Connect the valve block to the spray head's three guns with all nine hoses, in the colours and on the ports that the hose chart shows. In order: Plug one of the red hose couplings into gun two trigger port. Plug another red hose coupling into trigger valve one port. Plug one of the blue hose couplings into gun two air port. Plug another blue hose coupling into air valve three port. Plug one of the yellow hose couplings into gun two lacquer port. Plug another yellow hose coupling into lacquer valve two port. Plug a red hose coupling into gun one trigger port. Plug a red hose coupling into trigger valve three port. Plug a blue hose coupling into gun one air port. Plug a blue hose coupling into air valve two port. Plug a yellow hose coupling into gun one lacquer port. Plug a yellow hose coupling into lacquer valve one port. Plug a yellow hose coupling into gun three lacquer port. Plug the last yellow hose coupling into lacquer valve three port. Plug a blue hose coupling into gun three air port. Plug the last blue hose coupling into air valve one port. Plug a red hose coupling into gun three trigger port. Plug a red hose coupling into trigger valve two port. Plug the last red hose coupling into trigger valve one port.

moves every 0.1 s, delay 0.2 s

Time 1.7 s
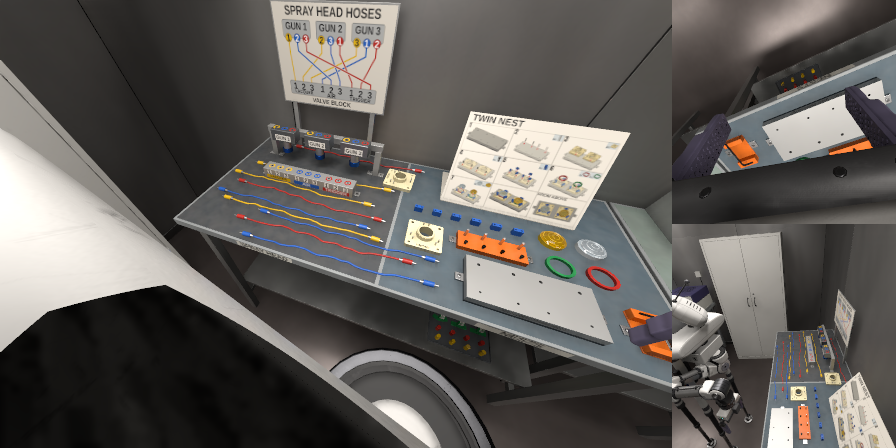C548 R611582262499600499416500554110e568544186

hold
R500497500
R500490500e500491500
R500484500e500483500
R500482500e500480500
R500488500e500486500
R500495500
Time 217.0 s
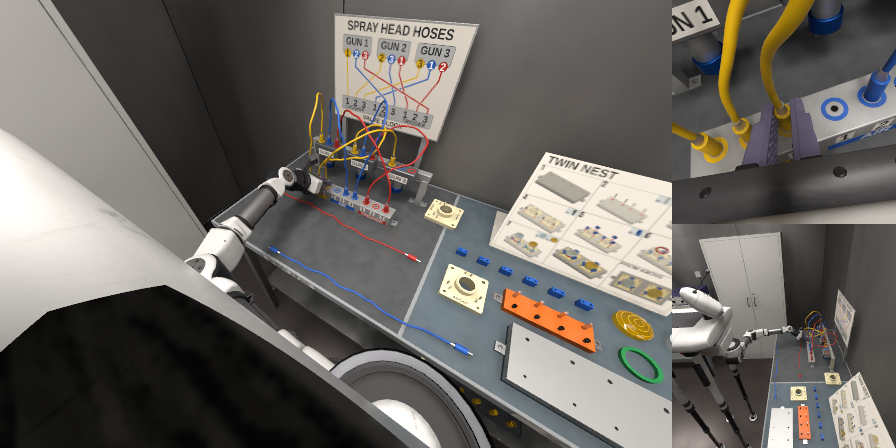C548 R493634423558551563574500433014e438597297

hold
hold
hold
R499501499
R492498491
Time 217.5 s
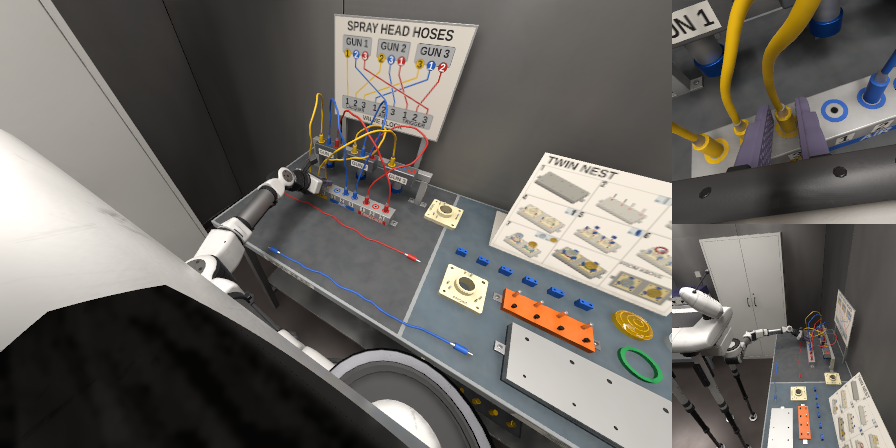C548 R493634423558550564574499433023e438598297

R485495482
R478491471499499500500
R479490463496498500500
R493493460491496499500
R511497460486494498500
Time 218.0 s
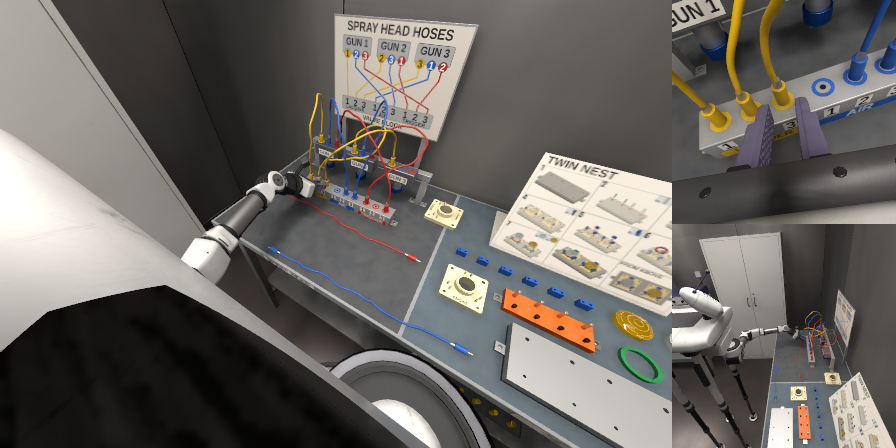C548 R486631414558551564575499434023e433597290

R522500462484493498500
R525501464483492498500
R526502464483492498500
R526502464483492498500
R527502465483491498500
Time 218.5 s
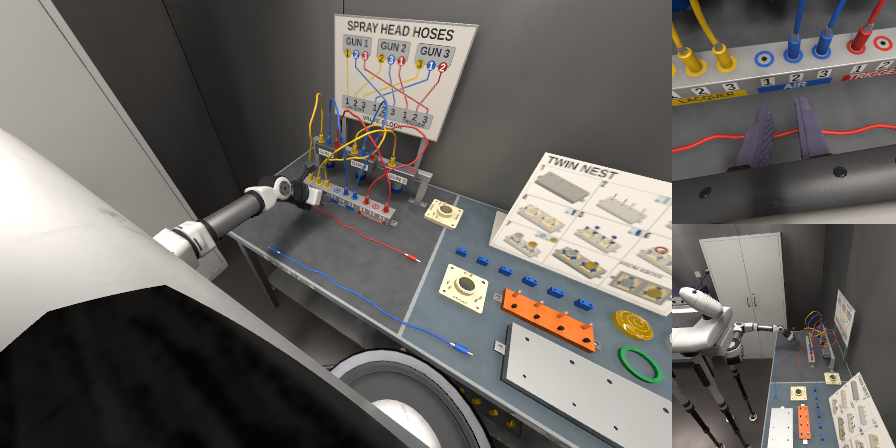C548 R493630393552565556582480446023e426577280

R528502465484491499500
R530502465484490499500
R531502465484490499500e513472508
R532502466485489499500e506494507
R532503466485489499500e501507507
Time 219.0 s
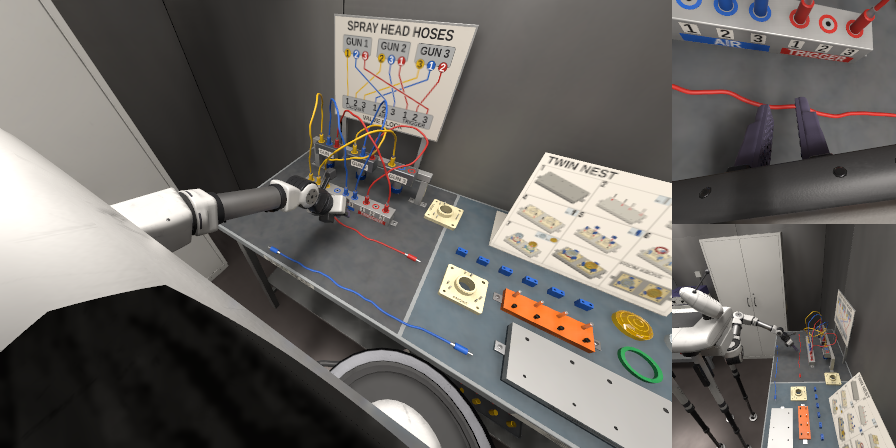C548 R509631374546578543589465469023e431551282

R532503467485488499500e501511510
R533503467486488499500e506505514
R534504467486488500500e507508518
R534504467486488500500e511505521
R534504468486487500500
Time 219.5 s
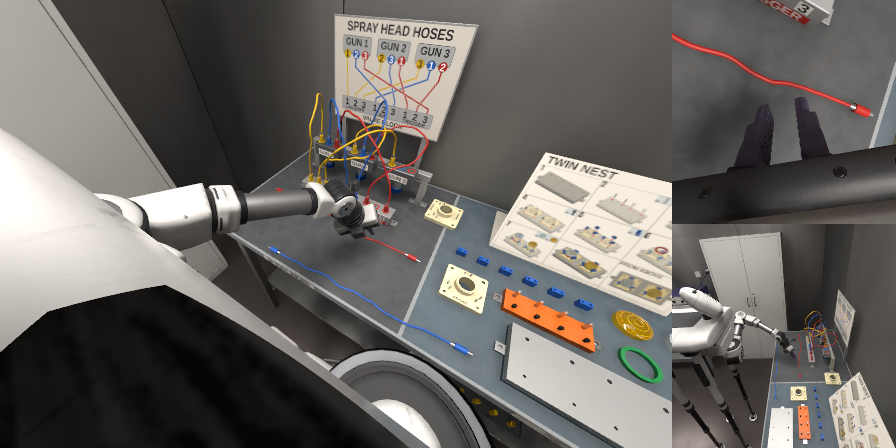C548 R526633356539587529591459499023e434551287

R534503468487487500500
R535503466487488500500e518503525
R534503466486488500500e516514526
R533503465486487500500e519511526
R533501464486487500500
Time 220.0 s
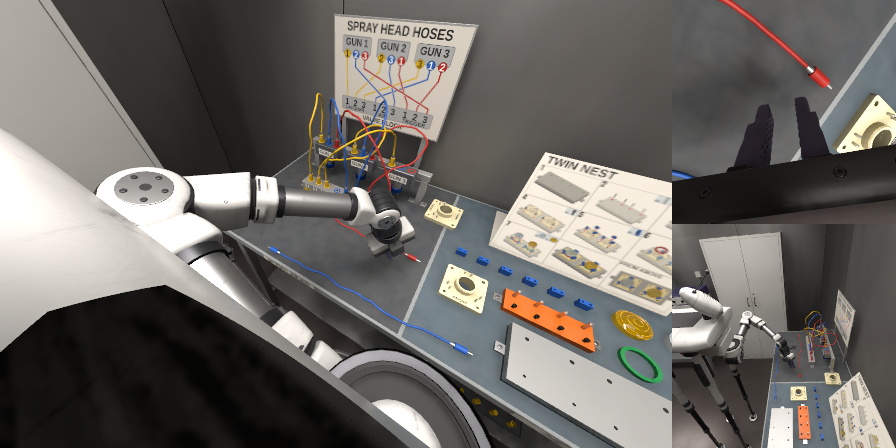C548 R544635338534593515588463530023e442551299

R533500462486488499500
R532500461486488499500
R531500459486488499500
R530499457486488499500
R528497454486488498500
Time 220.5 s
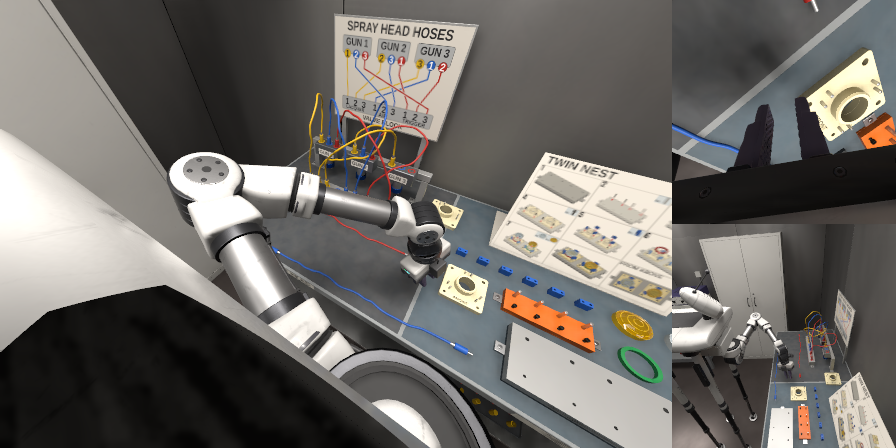C548 R562635318533594498577474558023e454554312

R526495452486488498500
R524495451486489497500
R522496452486489497500
R517505458487490498500
R510515468489491498500
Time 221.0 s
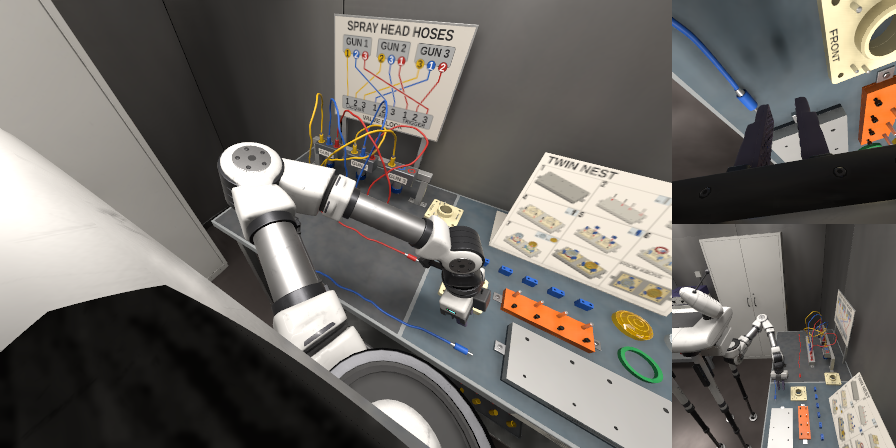C548 R576633292538591482562489578023e467555321

R501520483493495499500
R495518497
R495511502
hold
hold
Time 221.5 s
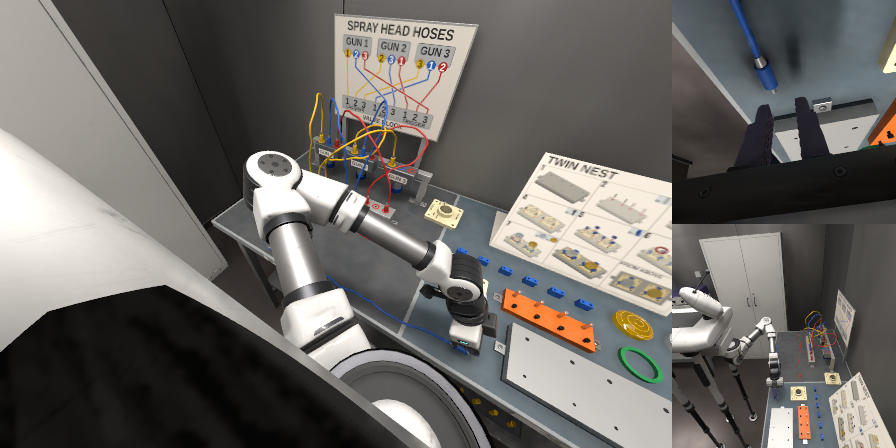C548 R578641281542587474554500584023e472561325

hold
R494503501498498501500
R488506502495497502500
R487509502494498502500
R490511502496499502500
R494512501
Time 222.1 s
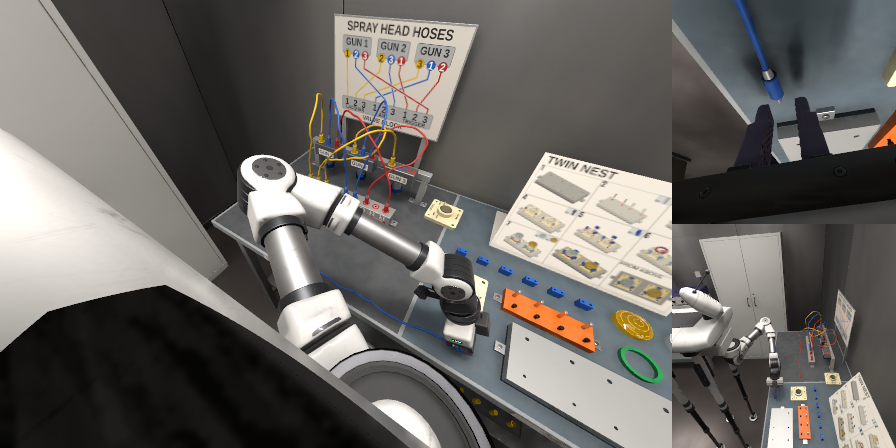C548 R575642282542586472552503586023e469563324

R497511500
R499507499
hold
hold
R500500500500500500478
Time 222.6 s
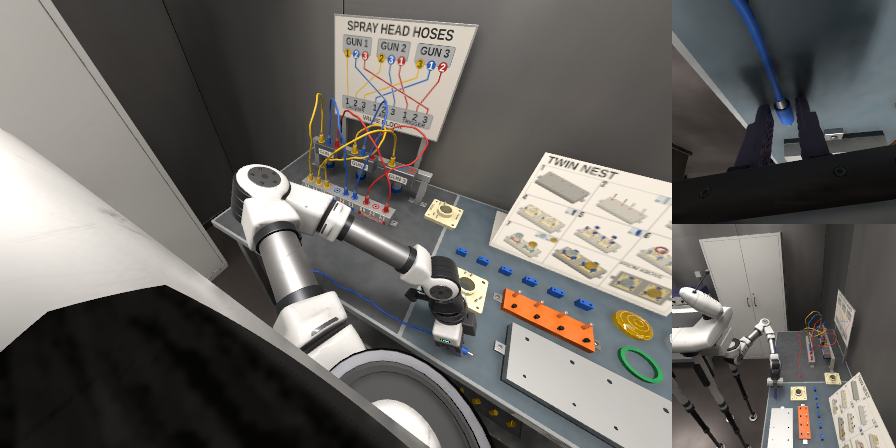C548 R572648282540586469551507586023e467566323

hold
hold
hold
hold
hold
